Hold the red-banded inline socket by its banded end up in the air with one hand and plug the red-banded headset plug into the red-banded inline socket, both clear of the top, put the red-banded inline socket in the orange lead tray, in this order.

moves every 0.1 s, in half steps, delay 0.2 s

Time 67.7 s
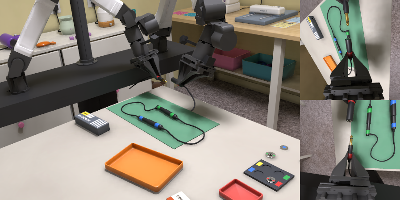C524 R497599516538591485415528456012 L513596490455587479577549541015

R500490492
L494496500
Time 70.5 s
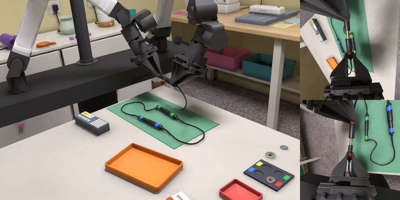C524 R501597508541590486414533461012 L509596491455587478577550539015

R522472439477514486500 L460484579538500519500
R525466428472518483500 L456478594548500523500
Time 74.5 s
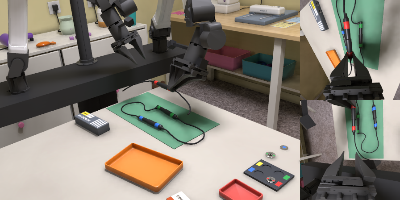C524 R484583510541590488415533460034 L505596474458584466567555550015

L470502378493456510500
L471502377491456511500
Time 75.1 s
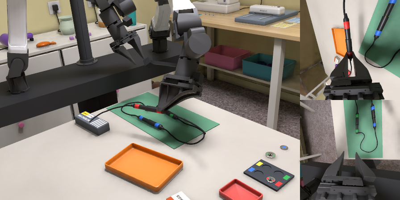C524 R484583510541590488415533460034 L497596440470577444535564568015

L474528391493460510500
L479550416496470507500
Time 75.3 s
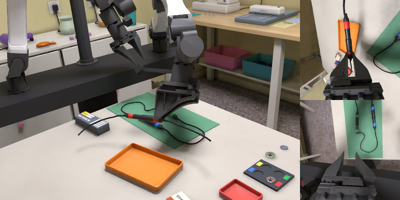C524 R484583510541590488415533460034 L494596429476575438523567571015

L489570457
L494566489501494501500
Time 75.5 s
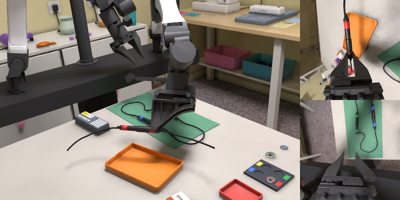C524 R484583510541590488415533460034 L492599418482572433513570571015

L497538497
L500506492
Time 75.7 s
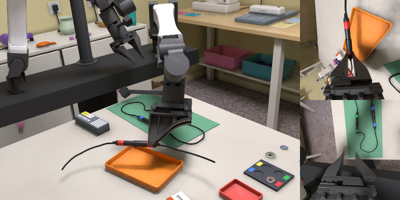C524 R484583510541590488415533460034 L491606416484572433510569572015

hold
hold
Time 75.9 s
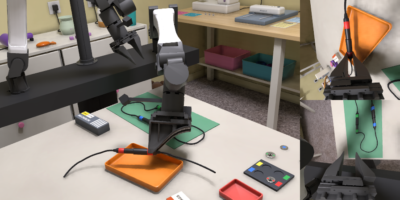C524 R484583510541590488415533460034 L491608415484572432509569571015

hold
hold
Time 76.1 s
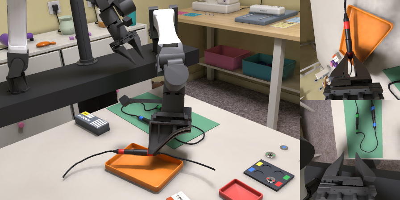C524 R484583510541590488415533460034 L491609415484572432509569572015

hold
hold
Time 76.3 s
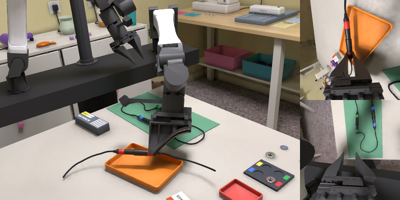C524 R484583510541590488415533460034 L491609415484572432509569572015

hold
L494516494496496501500
L489532491492496500500
L493536493
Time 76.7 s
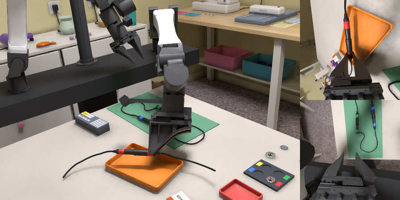C524 R484583510541590488415533460034 L490609415484572432509569571015

L496526493494498500500
L497516494
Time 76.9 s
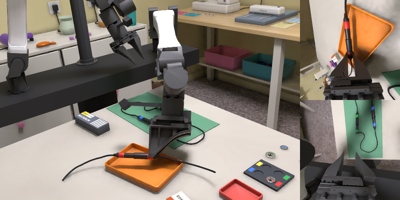C524 R484583510541590488415533460034 L490613415485571431509571570015

hold
hold
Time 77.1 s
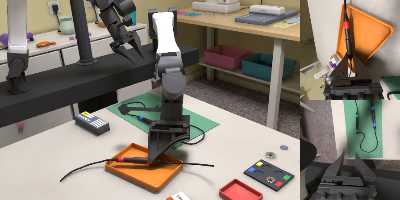C524 R484583510541590488415533460034 L489615414485570430508572569015

hold
hold
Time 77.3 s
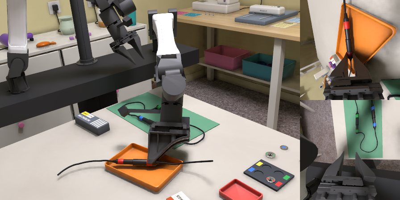C524 R484583510541590488415533460034 L489615414485569429508572569015

hold
L500502497500498500511
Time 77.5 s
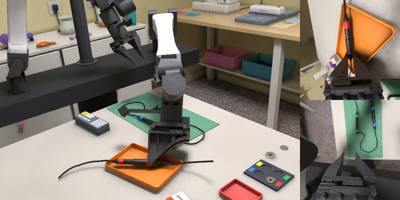C524 R484583510541590488415533460034 L489615414485569429508572569015

L500498497
L503482509
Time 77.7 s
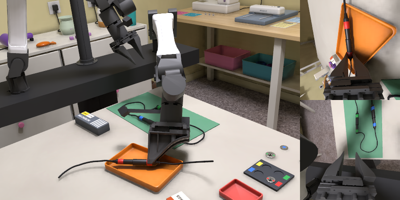C524 R484583510541590488415533460034 L489615414485569429508572569021

L504466527
L505434548
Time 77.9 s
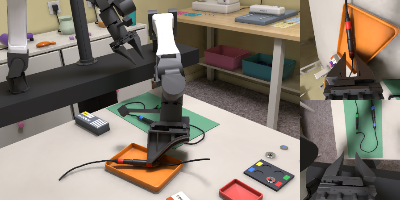C524 R484583510541590488415533460034 L489614415485569429508572569026

L507412561497500500524
L505402568
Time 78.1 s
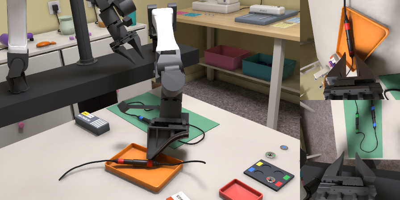C524 R484583510541590488415533460034 L490609419485570430508571570026

L505408565
L503438542
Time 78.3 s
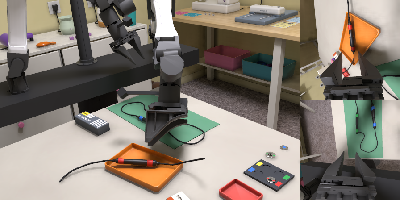C524 R484583510541590488415533460034 L490600425486570430507572569050

L500468520
hold
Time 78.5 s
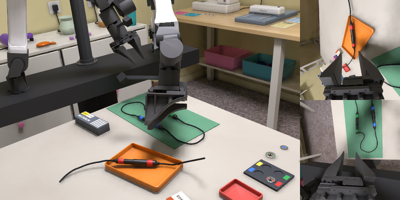C524 R484583510541590488415533460034 L490594430486570430507572569050

hold
hold
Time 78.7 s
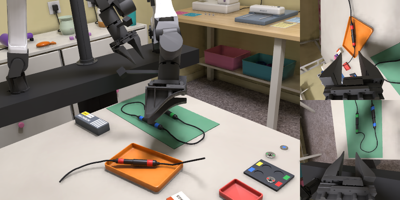C524 R484583510541590488415533460034 L490593431486570430507572569050

hold
hold
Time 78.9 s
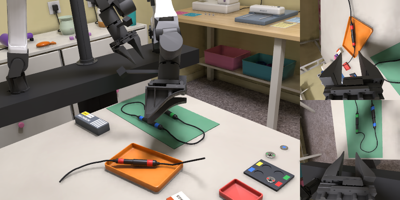C524 R484583510541590488415533460034 L490593431486570430507572569050

hold
hold
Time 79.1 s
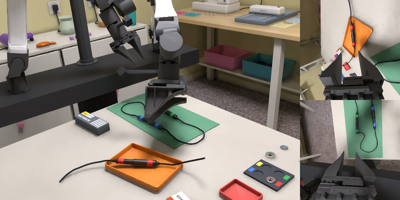C524 R484583510541590488415533460034 L490593431486570430507572569050

hold
hold
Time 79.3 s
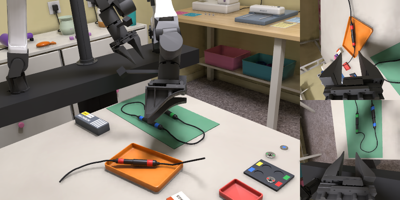C524 R484583510541590488415533460034 L490593431486570430507572569050

hold
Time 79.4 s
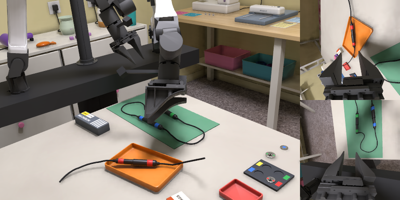C524 R484583510541590488415533460034 L490593431486570430507572569050

hold
hold
hold
hold
hold
hold
hold
R499498499
done
